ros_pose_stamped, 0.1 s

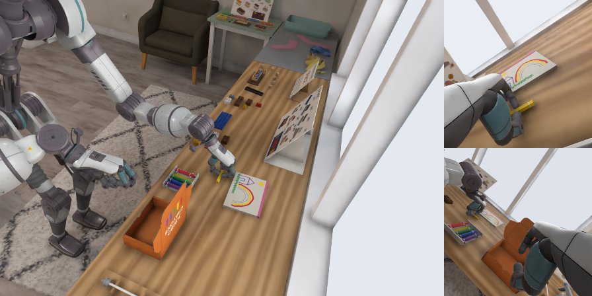R 573 -177 166, 31 1 -95, 93 22 31, 13, tips 24 35 133, 26 82 135, 9 54 92. L 809 183 1, 0 0 -100, -100 -10 0, 0, tips 24 -43 133, 27 -71 135, 9 -54 85. Base. Camera 1025 -661 916, -20 73 -66, 93 36 12
right_pose: {position: {x: 0.5729, y: -0.1767, z: 0.1660}, orientation: {x: 0.616, y: 0.771, z: 0.105, w: 0.120}}
right_gripper: {position: 0.0129}
right_thumb: {thumb_x: 0.0240, thumb_y: 0.0347, thumb_z: 0.1330}
right_index: {index_x: 0.0257, index_y: 0.0821, index_z: 0.1348}
right_middle: {middle_x: 0.0088, middle_y: 0.0539, middle_z: 0.0923}
left_pose: {position: {x: 0.8094, y: 0.1825, z: 0.0008}, orientation: {x: -0.740, y: 0.672, z: 0.001, w: 0.002}}
left_gripper: {position: 0.0000}
left_thumb: {thumb_x: 0.0240, thumb_y: -0.0425, thumb_z: 0.1329}
left_index: {index_x: 0.0271, index_y: -0.0714, index_z: 0.1347}
left_middle: {middle_x: 0.0090, middle_y: -0.0543, middle_z: 0.0849}
base: {forward: 0.0000, left: 0.0000, turn_left: 0.000}

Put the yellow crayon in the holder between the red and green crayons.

right_pose: {position: {x: 0.5731, y: -0.1769, z: 0.1660}, orientation: {x: 0.617, y: 0.771, z: 0.105, w: 0.119}}
right_gripper: {position: 0.0134}
right_thumb: {thumb_x: 0.0240, thumb_y: 0.0346, thumb_z: 0.1330}
right_index: {index_x: 0.0256, index_y: 0.0821, index_z: 0.1348}
right_middle: {middle_x: 0.0088, middle_y: 0.0540, middle_z: 0.0921}
left_pose: {position: {x: 0.8095, y: 0.1826, z: 0.0156}, orientation: {x: -0.740, y: 0.672, z: 0.001, w: 0.002}}
left_thumb: {thumb_x: 0.0249, thumb_y: -0.0449, thumb_z: 0.1324}
left_index: {index_x: 0.0279, index_y: -0.0695, index_z: 0.1341}
left_middle: {middle_x: 0.0089, middle_y: -0.0543, middle_z: 0.0847}
base: {forward: 0.0001, left: 0.0000, turn_left: 0.000}
